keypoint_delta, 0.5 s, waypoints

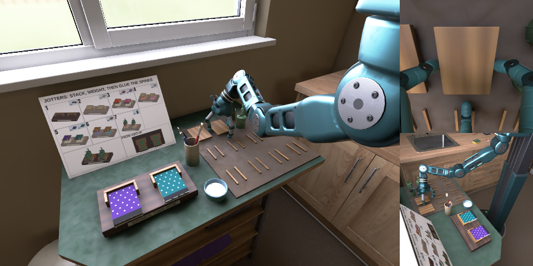R 91 526 753, 0 100 0, 100 0 -3, 94, tips 0 -56 152, 47 27 152, -48 27 152. Base. Camera 551, -1 59 81, 100 2 0

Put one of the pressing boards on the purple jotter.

R500500500526500499474500501t500508499i490494499m511493499 B500500500
